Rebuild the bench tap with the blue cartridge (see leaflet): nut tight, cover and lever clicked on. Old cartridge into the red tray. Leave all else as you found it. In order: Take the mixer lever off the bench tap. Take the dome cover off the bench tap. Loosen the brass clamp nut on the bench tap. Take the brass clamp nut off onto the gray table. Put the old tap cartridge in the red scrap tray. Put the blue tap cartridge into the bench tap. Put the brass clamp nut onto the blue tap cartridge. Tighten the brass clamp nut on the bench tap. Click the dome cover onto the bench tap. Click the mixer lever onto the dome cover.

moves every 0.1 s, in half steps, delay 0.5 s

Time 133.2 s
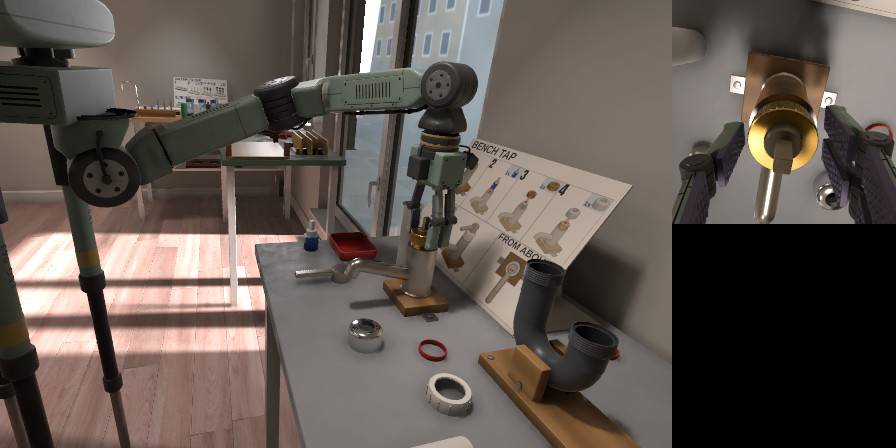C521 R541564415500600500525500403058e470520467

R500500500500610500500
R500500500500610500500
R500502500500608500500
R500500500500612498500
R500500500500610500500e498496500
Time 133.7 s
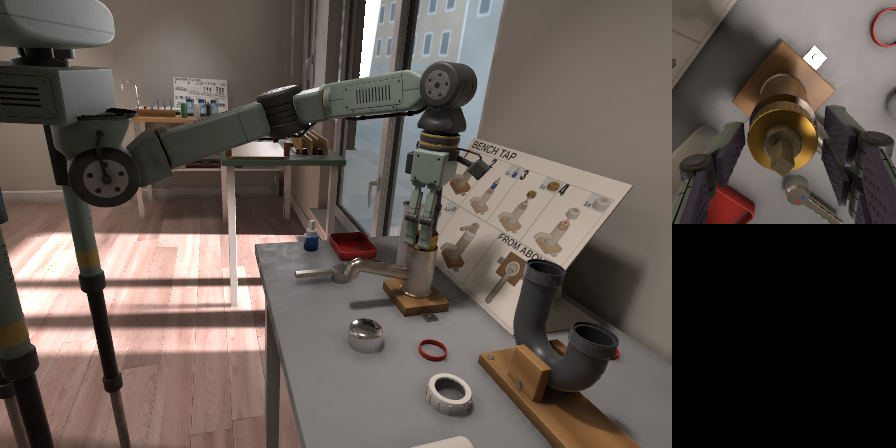C521 R541564415500600500431500428058e471524468

R500500500500610500500
R500500500500608500500
R500500500500610500500
R500500500500610500500
R500500500500608500500e496490500
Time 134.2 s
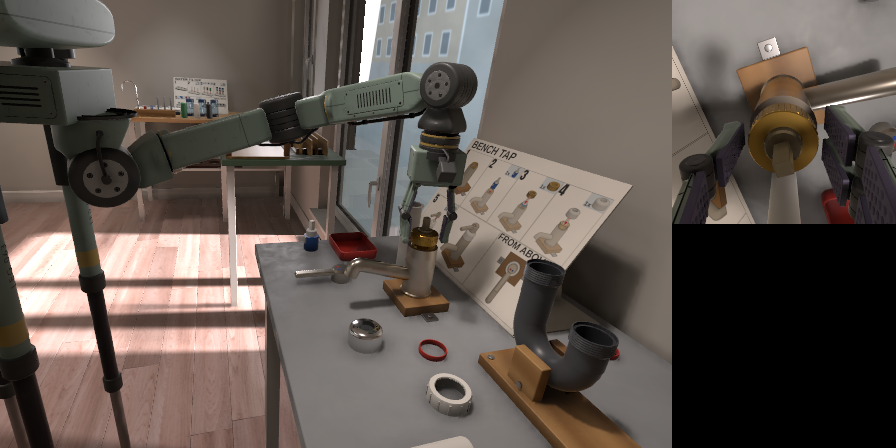C521 R541565415500600500406500533058e472526468

R500500500500586500500
R500500500500560500460
R500500500500532500460
R500500500500510500460
R500500500500500500460
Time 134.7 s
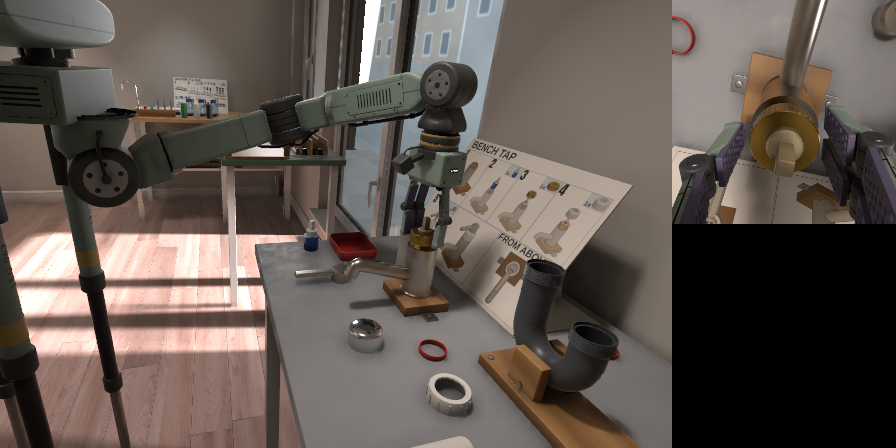C521 R541565415500600500469500595058e472526468

R500500500500500500490
R500500500500500500490
R500500500500500500490
hold
R500500498500498500500
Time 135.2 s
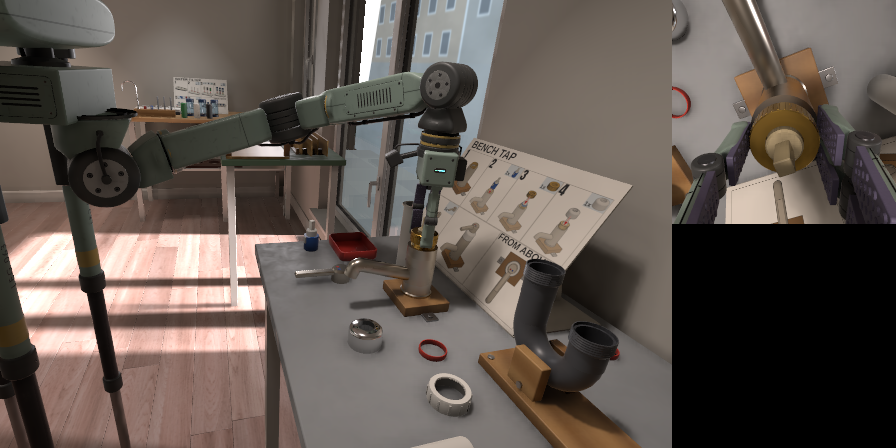C521 R541565415500600500507500600048e472526468

R500500498500478500500
R500500500500450500500e494488501
R500500500500422500500
R500500500500402500500
R500500500500394500500
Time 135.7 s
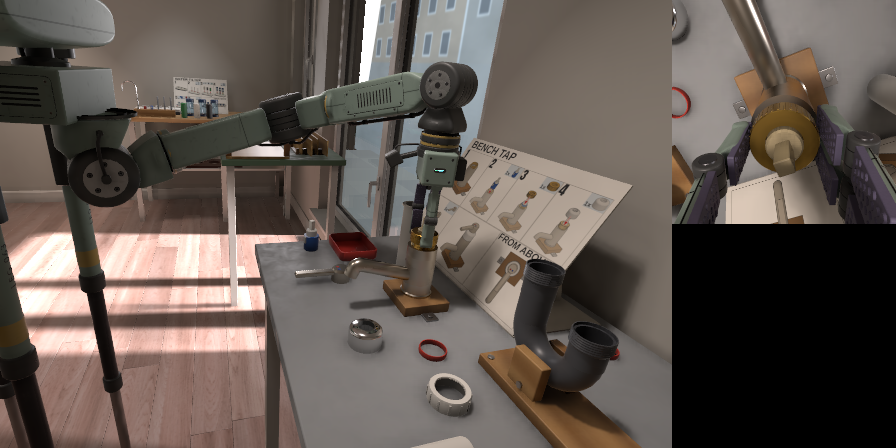C521 R541565415500600500507500600047e472526468

R500500500500392500500
R500500500500390500500
R500500500500392500500
R498500500500390500500
R498500500500392500500
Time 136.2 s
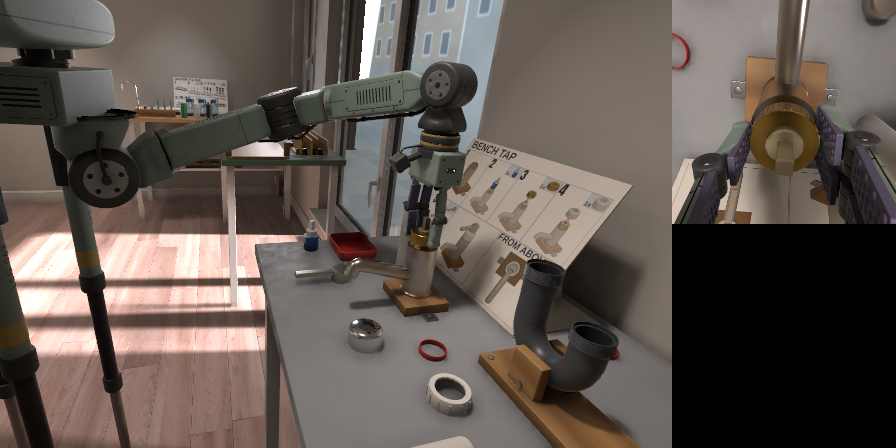C521 R541564415500600500446500584047e471523467

R498500498500392500500
R498500498500392500500
R498500498500390500500
R498500498500390500500
R498500498500390500500e498494498
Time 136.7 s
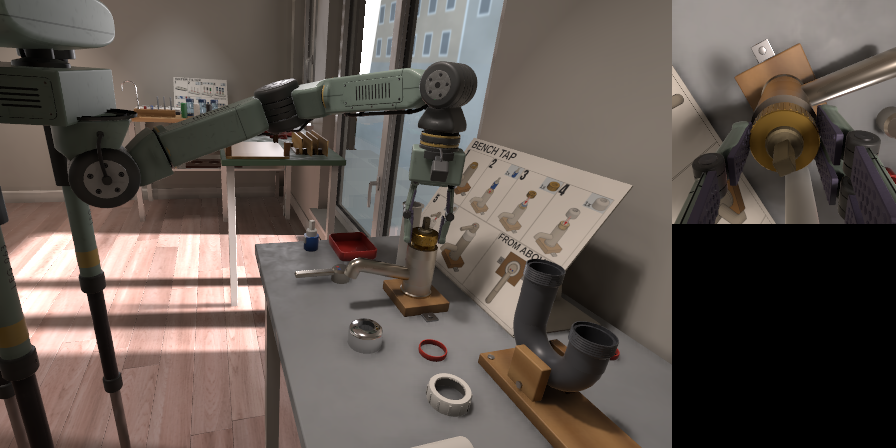C521 R542564415500600500400500496047e469519467

R498500498500390500500
R498500498498392500500
R498500498498390500500e504504502
R498500498498390500500e505512505
R498500498498392500500
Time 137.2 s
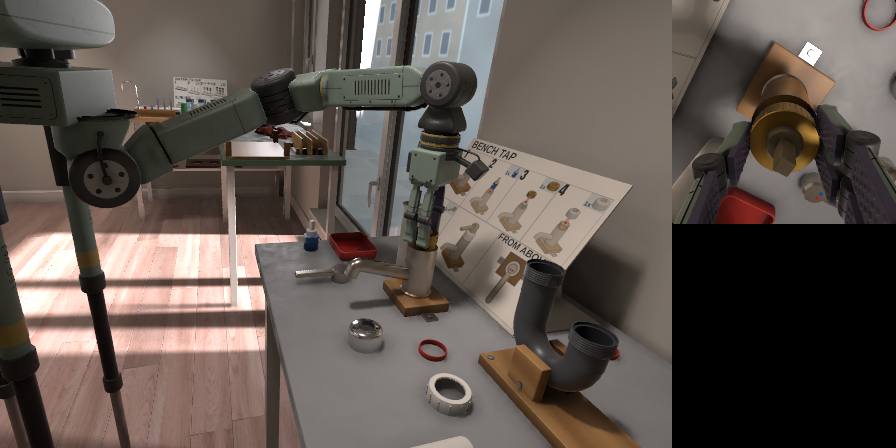C521 R542564415500600500452500412047e468515466

R498500498498390500500e502500500
R500500498498392500500e502506502
R500498498498390500500
R500498498500394500500e502506502
R500496498500414500500
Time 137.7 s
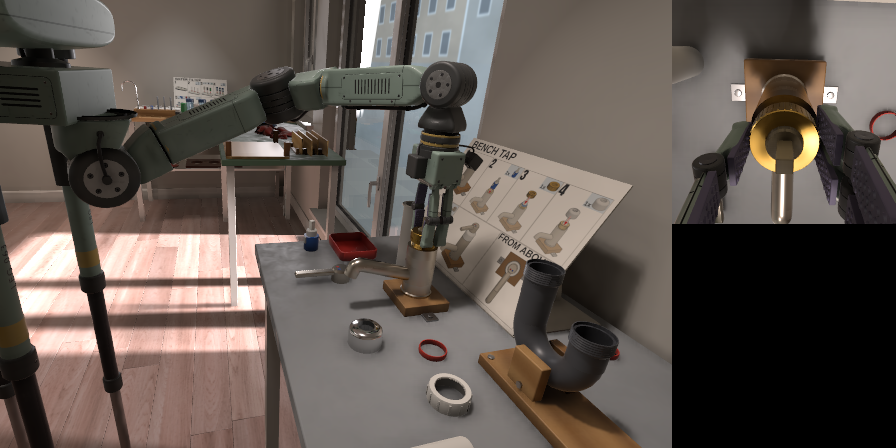C521 R542564415500600500550500414047e468514466

R500496498500440500500
R500496498500468500500
R500498498500488500500
hold
hold
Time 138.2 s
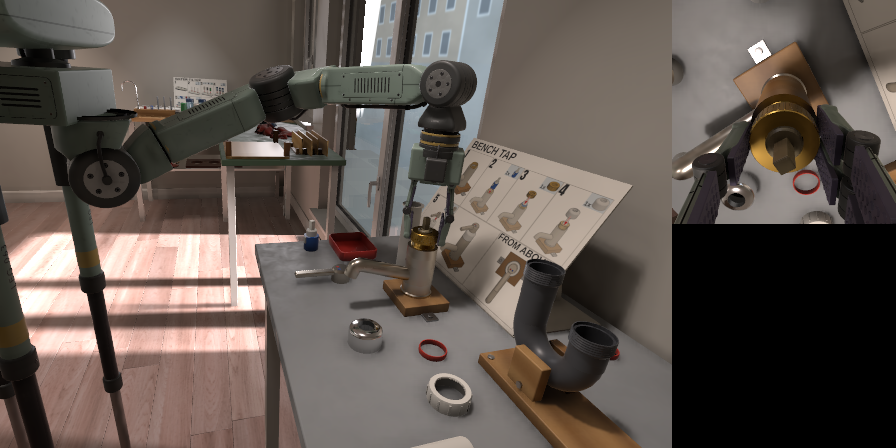C521 R541564415500600500600500495047e468515466

R500482500
R500462500
R500448500
R498442498500504500500
R495444493500522500500
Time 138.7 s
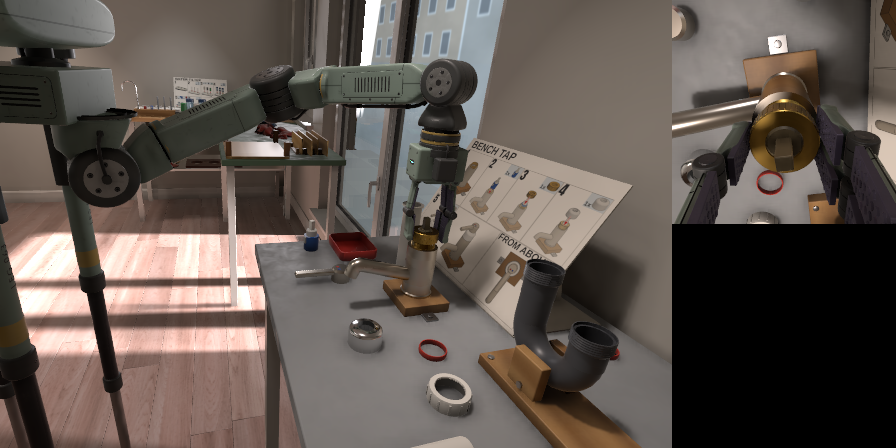C521 R541564415500600500599500516047e468514466

R490456481500544500500
R481484458500564500500
R473512441502580500500
R467536429500594500500
R465552424500604500500
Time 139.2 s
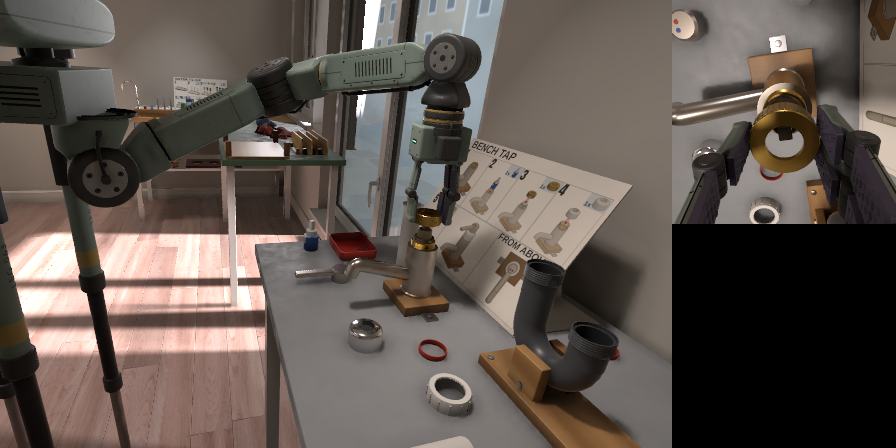C521 R541552414500600500599500512047e467509462

R467560425500606500500
R465562428500606502500e526548485
R465560428498604500500
R467560429498606500500
R465562428500608500500
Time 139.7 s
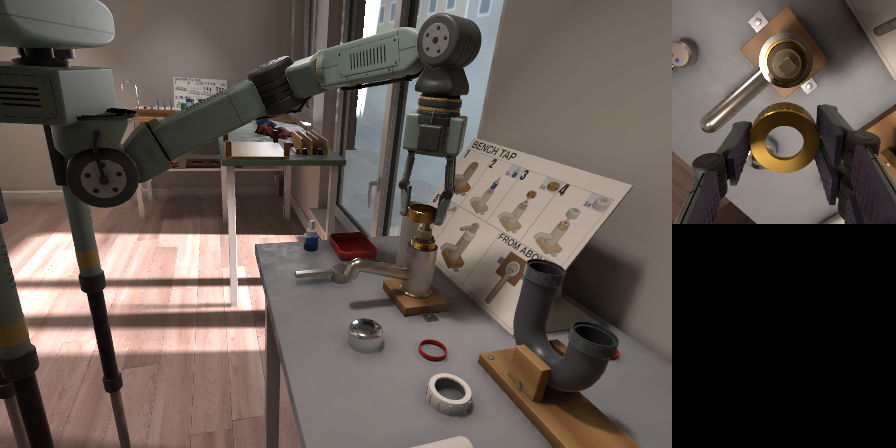C521 R534555398501600500576500435047e470513460

R465564428500608500500
R467562427500606500500
R468562431498604500500
R471560439498596500500
R478556452498584500500
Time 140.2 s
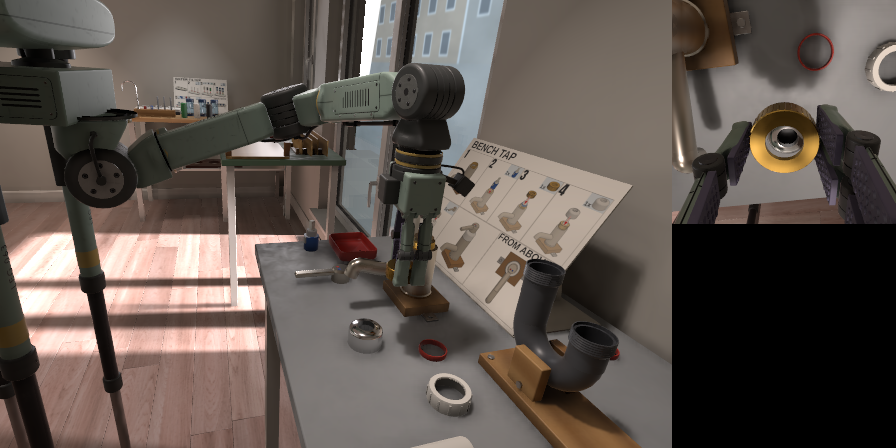C521 R525570380500600500496500400047e477525454

R484550468500566500500
R492540485500546500500
R497528494500524500500
R500518498
R500508500
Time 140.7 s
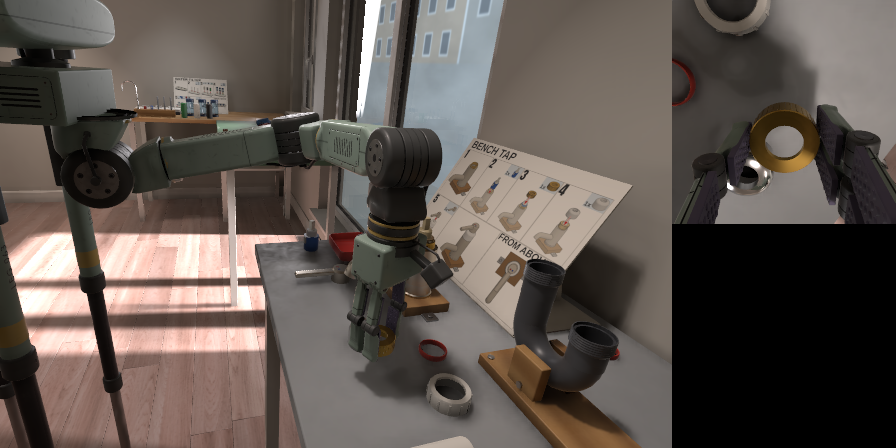C521 R517587362500600500417500445047e482536444

hold
hold
R500500500500500500514
hold
hold
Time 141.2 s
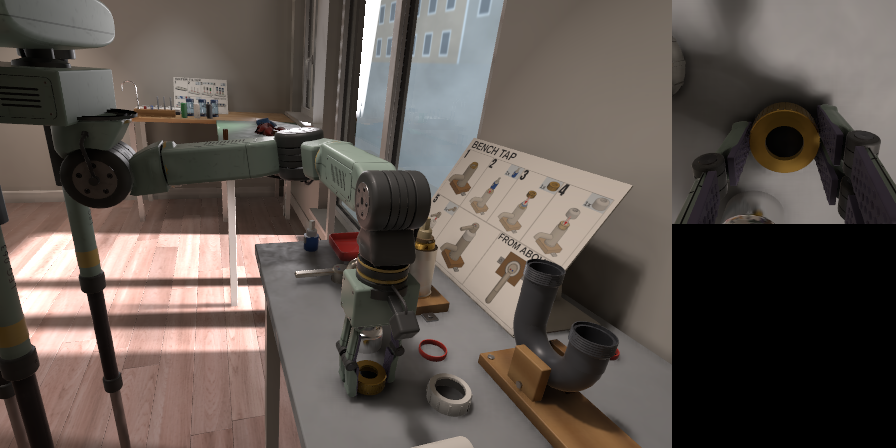C521 R515595359500600500404500471047e483539443

hold
hold
hold
R500490500
R500472500
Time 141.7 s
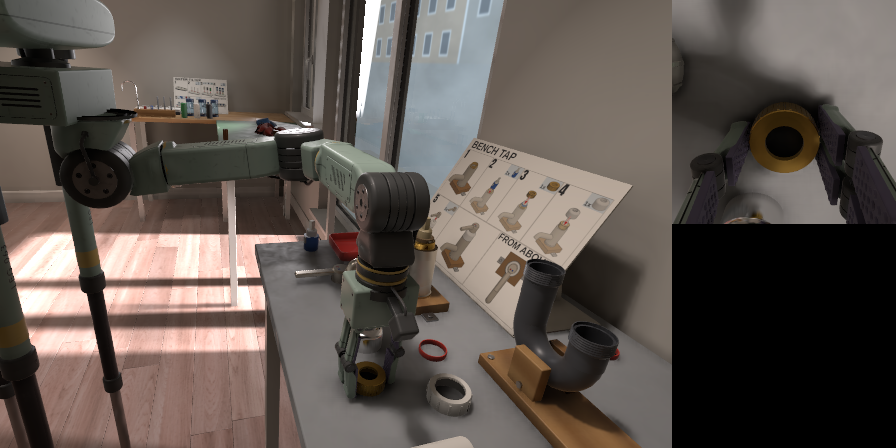C521 R515595359500600500404500471055e483540443

R499454512500512500500
R500442532500532500500
R499436563500550500481
R501440591500564500500
R507442610500574500500e468474586
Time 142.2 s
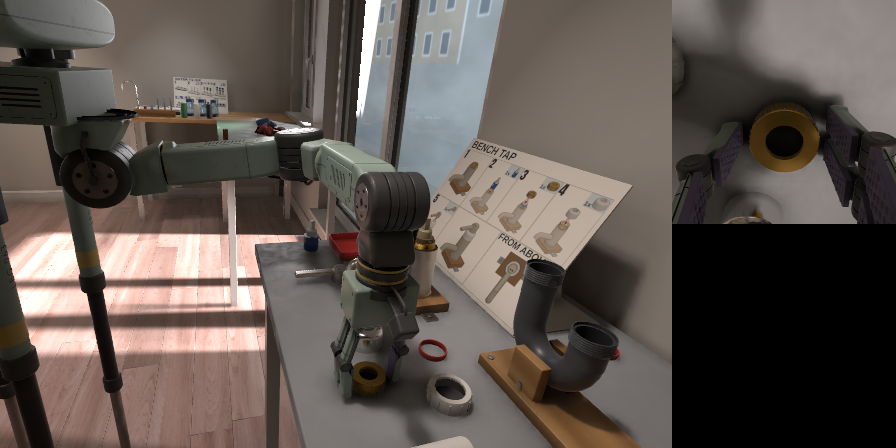C521 R515594359500600500404500471061e483538443

R515446613500574500500e463468581
R529444609500576502500e466474567
R545444603502576502500e467468548
R562444595502576500500e477466525
R575444586502574500500e490478503
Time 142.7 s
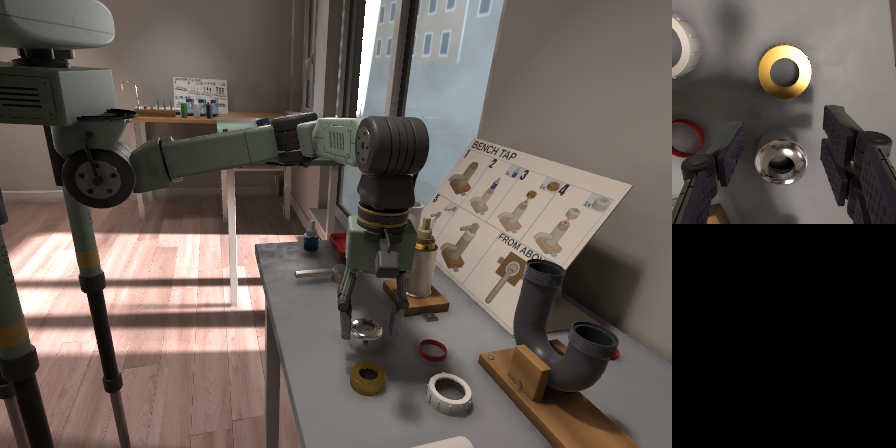C521 R515578374501600500401501513049e477531458

R577454573502568500500
R572470560500558500500
R553492542500544500500
R531514523502530498500
R517526510502516498500
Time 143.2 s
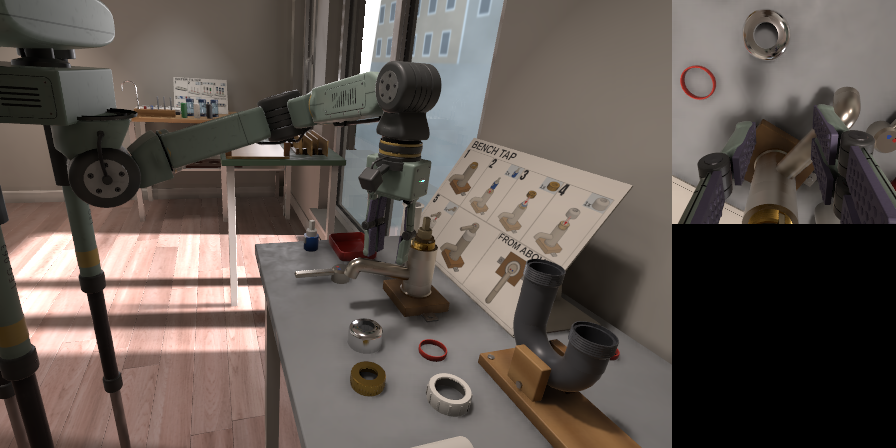C521 R529561404500600500438500579042e470524469

R506524503
R502514500502500500460
R500506500502500500460
R500502500500500500460
hold
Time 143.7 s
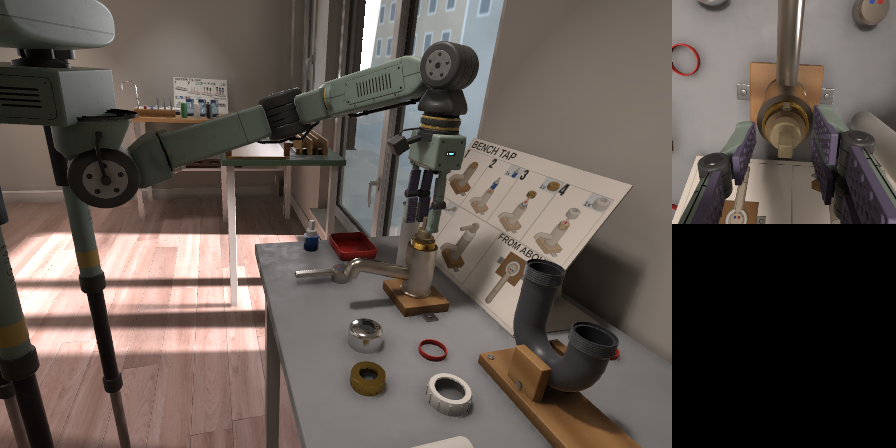C521 R541560415500600499471500596042e472525467

hold
hold
hold
hold
hold
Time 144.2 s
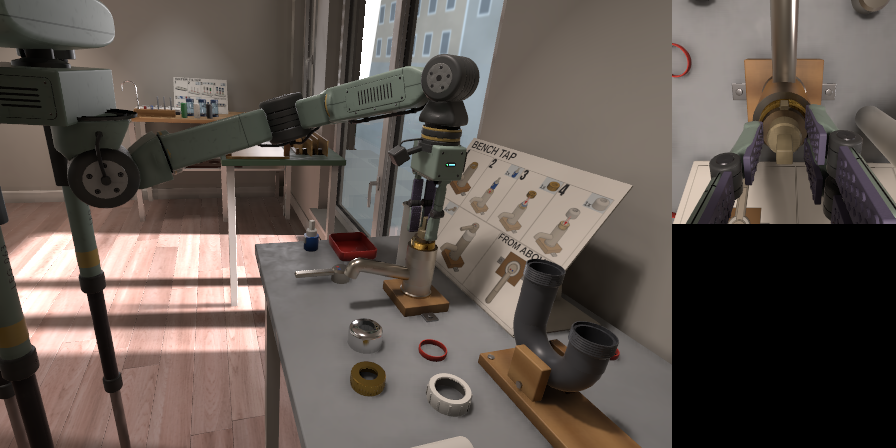C521 R541562415500600500471500596024e472526467

hold
R500484500
R500468500
R500454500
R498452502
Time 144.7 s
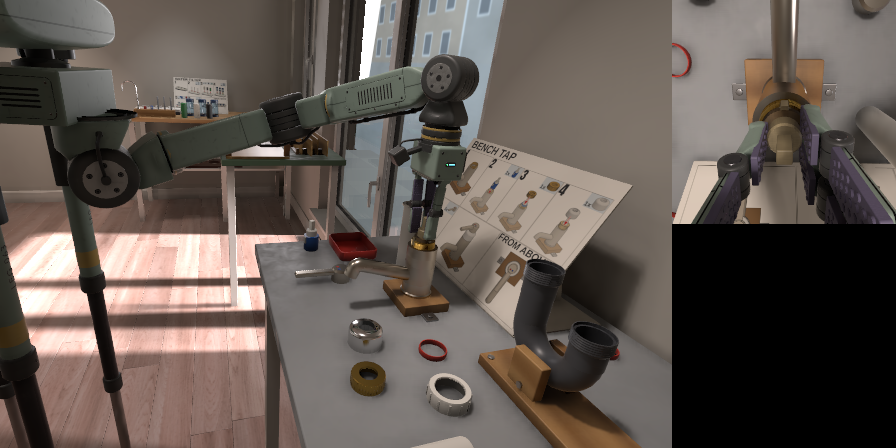C521 R541562415500600500471500596023e472526467

R490460515
R480476533
R469500558
R457520580500500500500e447492583
R450532591e432496593
